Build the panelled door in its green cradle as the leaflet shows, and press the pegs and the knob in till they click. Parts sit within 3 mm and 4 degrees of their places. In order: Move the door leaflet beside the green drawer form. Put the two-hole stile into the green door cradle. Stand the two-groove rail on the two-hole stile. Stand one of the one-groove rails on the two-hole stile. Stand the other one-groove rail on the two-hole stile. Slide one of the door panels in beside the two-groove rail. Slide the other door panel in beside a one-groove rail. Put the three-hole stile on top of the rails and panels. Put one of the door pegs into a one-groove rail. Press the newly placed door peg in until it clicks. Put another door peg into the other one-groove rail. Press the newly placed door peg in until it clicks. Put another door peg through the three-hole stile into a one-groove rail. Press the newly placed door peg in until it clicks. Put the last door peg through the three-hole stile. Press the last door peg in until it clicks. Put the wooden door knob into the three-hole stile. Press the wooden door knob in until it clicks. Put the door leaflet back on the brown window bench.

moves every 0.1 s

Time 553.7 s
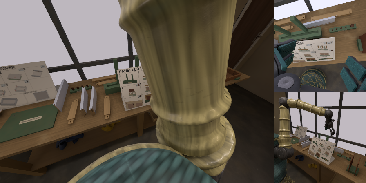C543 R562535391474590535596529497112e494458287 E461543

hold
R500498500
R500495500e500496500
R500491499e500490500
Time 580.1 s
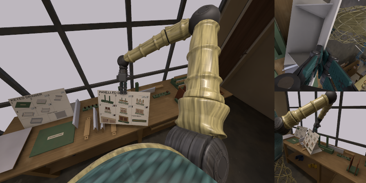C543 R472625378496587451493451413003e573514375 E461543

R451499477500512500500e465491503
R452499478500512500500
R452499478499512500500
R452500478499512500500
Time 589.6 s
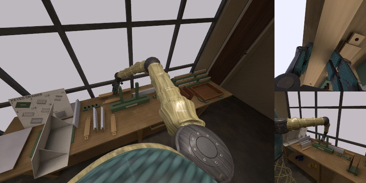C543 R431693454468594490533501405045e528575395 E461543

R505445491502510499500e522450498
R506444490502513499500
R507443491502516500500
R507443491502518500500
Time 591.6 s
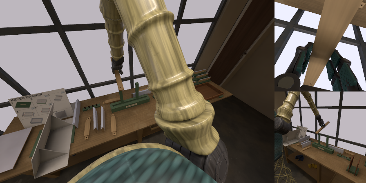C543 R453611441473573563405492469045e489477330 E461543

R513490495506519514500
R512492494506518514500
R512494494506518515500
R512496495507517517500
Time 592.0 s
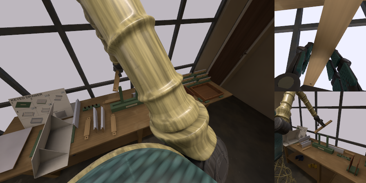C543 R458607438478561576404472495045e474480318 E461543

R512498495507516517500
R513500494507516518500e489507497
R513502493507515518500e499504505
R513503493508514519500e511500516
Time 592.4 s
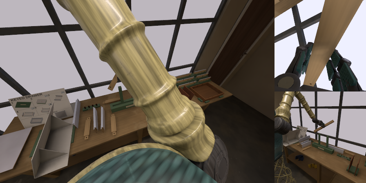C543 R464607436483547587417446513045e469483317 E461543

R514505493508513519500e516500522
R515508492508512520500e513505524
R514511491508511520500e508510525
R513514490509510521500e506514528
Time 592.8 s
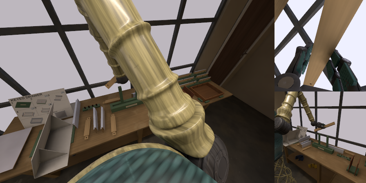C543 R470611433488532594440422519045e474485326 E461543

R514515489509509521500e507518532
R515520488509508521500e506523536
R516523487510508522500e505529539
R517528485510507522500e496539537
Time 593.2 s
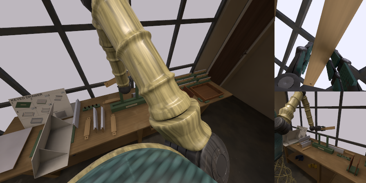C543 R476619428494515599471405513045e476494342 E461543

R517530483510506521500e490545534
R513530483509504517500e492544532
R511526486507503513500e497539528
R507516492505501508500
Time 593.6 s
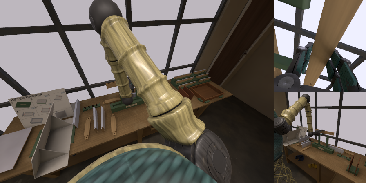C543 R483632421498502600498400502045e474512355 E461543

R503505497
R500499499500500500500
hold
R500499499
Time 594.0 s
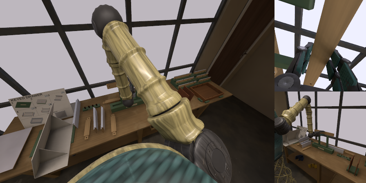C543 R483634421498500600501400500045e474514357 E461543

R501504500
R500508500500501499500
R500509500
R499507500501500500500
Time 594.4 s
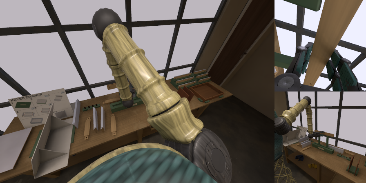C543 R484637420499500600500400500045e473517358 E461543

R499503500
R500501499
hold
hold
